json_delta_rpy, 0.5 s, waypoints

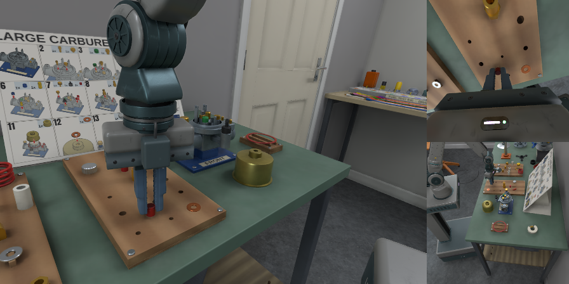R 462 12 22, 0 0 -100, -55 -84 0, 12. Camera 236 237 243, 46 -81 -36, -85 -52 7

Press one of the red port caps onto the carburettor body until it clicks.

{"arm": {"position": {"x": 21.2, "y": -109.8, "z": 78.8}, "grip": 0.00}}
